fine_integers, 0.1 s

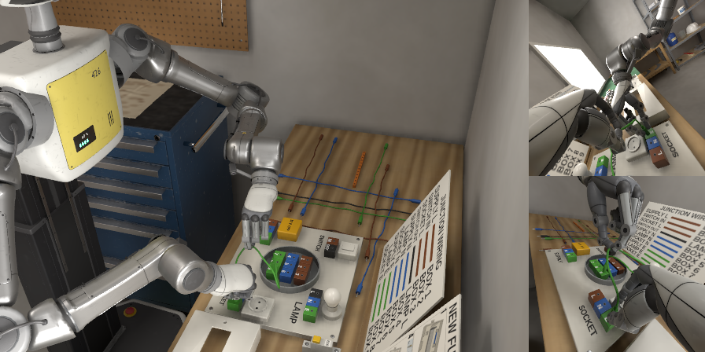R 520 -108 52, -17 28 -94, 80 60 4, 1, tips 16 37 134, 18 61 136, 7 47 72, -11 45 64. L 537 -37 139, 7 -33 -94, -20 92 -34, 0, tips 19 -46 123, 22 -58 124, 7 -49 68, -11 -47 60. Base. Camera 912 -895 966, -30 77 -56, 94 35 -3
51993,-10804,5167,-12606,-25554,-2583,88,1629,3701,13443,1774,6105,13574,685,4712,7248,-1093,4459,6411,53724,-3670,13862,-3245,30423,-5317,0,1893,-4650,12276,2161,-5840,12406,671,-4861,6775,-1119,-4682,6026,0,0,0

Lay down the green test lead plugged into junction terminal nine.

51995,-10838,5371,-12607,-25557,-2582,0,1685,4275,13276,1774,5702,13474,685,4729,7374,-1096,4433,6500,53729,-3643,13837,-3242,30424,-5324,0,2047,-6261,11508,2202,-4338,11562,674,-4813,6752,-1118,-4689,6028,0,-2,0
